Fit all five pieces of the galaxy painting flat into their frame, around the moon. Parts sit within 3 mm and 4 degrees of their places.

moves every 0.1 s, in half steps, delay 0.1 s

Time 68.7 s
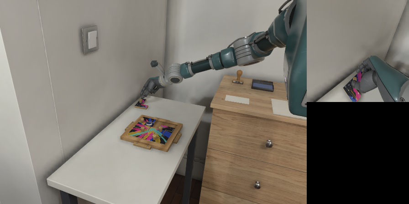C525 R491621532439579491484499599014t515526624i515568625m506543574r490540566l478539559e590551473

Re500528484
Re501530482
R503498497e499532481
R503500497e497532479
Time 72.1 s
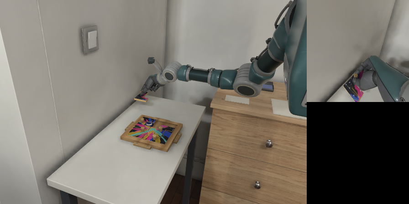C525 R491615527439579504505499600001t515535624i516559625m506543568r490540560l479541554e589576452

R526494447500540500500m500500497r500501498l500501498e500536451
R526500445500540500500
R526502445500538500500m500501498r499501499l500501499
R525502444499538498500
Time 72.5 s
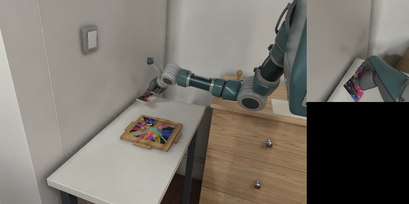C525 R496614518441578521532499595001t515535624i516559625m507544565r490541557l478541552e589584441

R525502444499538498500
R523500444500538500500m500501499r500501499l500500499
R523500444500538500500
R523502444500538500500e474516458
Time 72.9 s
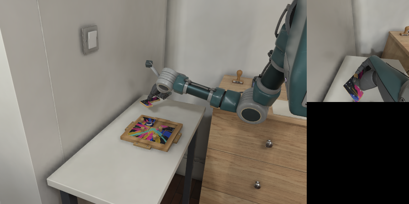C525 R501614507449578536557499582002t515535624i516559625m507545563r490542556l478542551e585589429

R522502446500538500500
R522502446499538498500
R520500445499538498500e472504470
R520500445500538500500e475502475
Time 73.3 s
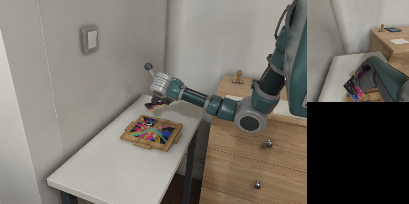C525 R506614497461579548577500563002t515535624i516559625m507545563r490542556l478542551e580591421

R522500448500538500500
R522500446500538498500
R522498446500538498500
R522500446500538500500
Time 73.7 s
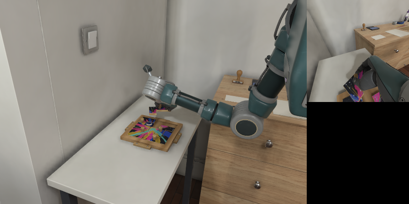C525 R511614487476578557592499540002t515535624i516559625m507545563r490542556l478542551e574592414

R522502448500538500500
R520510454500536500500
R516520463500532500500
R510532476498522500500
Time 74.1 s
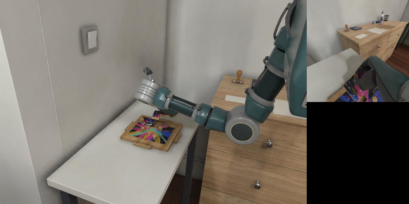C525 R516615477491578562599500515002t515535624i516559625m507545563r490542556l478542551e568591407

R505534487498510500500
R503522495500504500500
R503508497
hold
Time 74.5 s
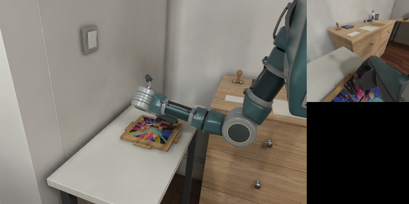C525 R517621475496578562600500507002t515535624i516559625m507545563r490542556l478542551e567591406

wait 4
R500498500
hold
R500498500t503510497r500501500
hold
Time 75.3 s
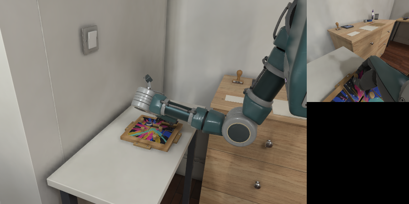C525 R517621475496578562600500507002t515535624i516559625m507545563r490542556l478542551e567591406

hold
R497500495502504500500e497498512
R495502495503506503500e494496515
R495502495
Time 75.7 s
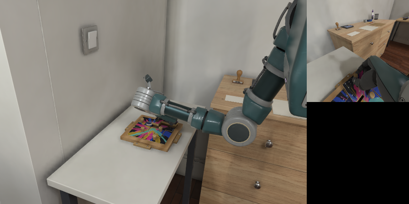C525 R516621475497578563600500505002t517535624i516559625m507545563r490543556l478542551e566591408

R499502496t500511497
R501504496
R502506499
R500506498
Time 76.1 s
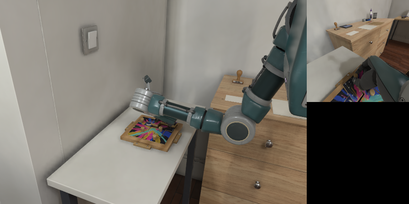C525 R516622475497577563600501504002t516535624i516559625m507545563r490543556l478542551e566591408

R499506498
R499508496
R501508496
R503508497
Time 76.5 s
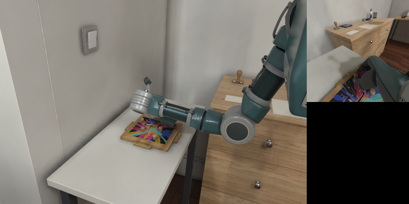C525 R516624475496577563600501504002t516535624i516560625m507545563r490543556l478542551e566591407

R503508497
hold
hold
hold
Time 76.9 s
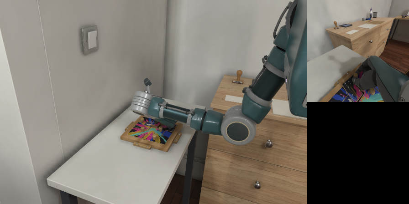C525 R516625475496577564600501504002t517535624i516559625m507545563r490543556l478542551e566591407

R502496499
R502490499
R502484499
R501482496
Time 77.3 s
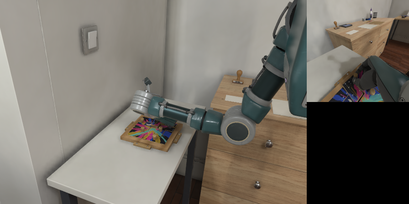C525 R516623475496577563600501504002t516535624i516560625m507545563r490543556l478542551e566591407

R501486496
hold
hold
hold
Rt499510497
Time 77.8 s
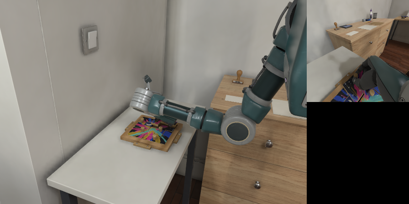C525 R516622475496577563600501504002t516535624i516560625m507545563r490543556l478542551e566591407

hold
hold
R500502498498498493500
R500504498497496489500
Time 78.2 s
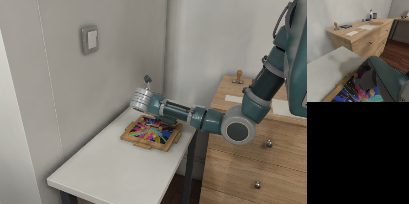C525 R516622475497578563600499505002t515535624i516559625m507545563r490543556l478542551e566590408

R500504498
R500506498499500498500
R500506498
R499508498
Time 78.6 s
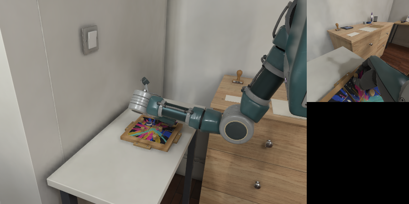C525 R516623475500579562600496506002t515535624i516560625m507545563r490543556l478542551e565590408

R499508496
R499508496
R501508496
R503506497
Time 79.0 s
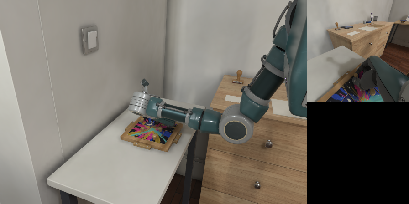C525 R516625475500579562600496506002t515535624i516560625m507545563r490543556l478542551e565590408

hold
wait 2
R500502498t500505498i501495498
Rt499500500i500500501
Rt500499500i500501500
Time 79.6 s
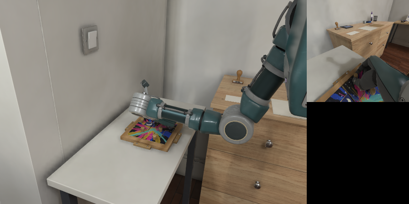C525 R516626475500579562600496506003t515534624i516560625m507545563r490543556l478542551e565590408

R500498498t500499500i500501500
R502494499t500498500i500502499
R502486499t500497500i500503500
R501472496t500493500i499506500m500498503r500498503l500499503
R501458490502498500500i499504500m500499504r500497504
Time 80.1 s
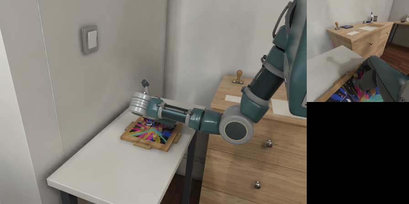C525 R516624475500579562600496506008t515531624i516564625m507545563r490543556l478542551e565590408

R503446482506490501500t500496500m500499507r500498506l501498506
R506438475512482503500t500498500i500502500r500500504l500499503e532512481
R508438467515476506500t500494500i500507500r500500503l500500503
R509442457517474506500t500488500i500512500m500500502r500500502l500500502
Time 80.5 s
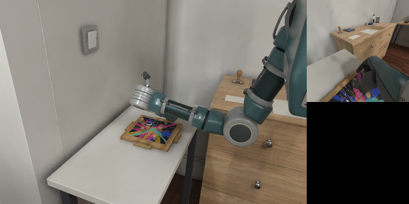C525 R516613471493576565599497514015t515526624i515568625m507544570r490541562l478540556e571592404

R508450452517474506500t500487500i500512500m500500502r500500502
R506458454515478506500m500500503r500500502l501500501
R505468464511482505500r500500502l501500501
R504478474507488504500
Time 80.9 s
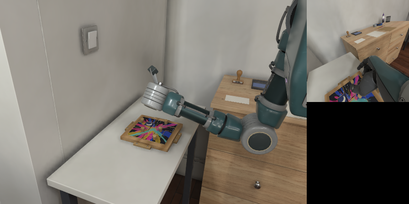C525 R517603462478568570595499531035t515512624i515581625m507544573r490540565l478540558e581595401

R503490486503494503500
R501496494l500499501
hold
hold
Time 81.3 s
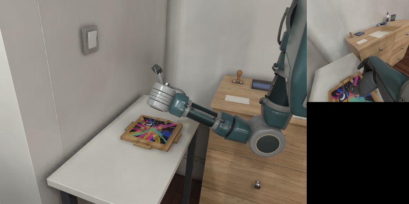C525 R517601460473566570594500535036t515512624i515581625m507544574r490540566l479539559e583595400

hold
hold
hold
hold
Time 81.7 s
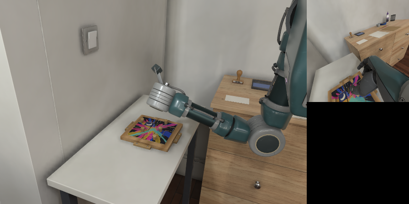C525 R517601460474566570594500535036t515511624i515581625m507544574r490540566l479539560e583595400

hold
hold
hold
hold
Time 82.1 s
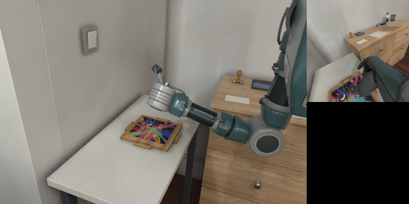C525 R517601460474566570594500535036t515511624i515581625m507544574r490540566l479539560e583595400

done
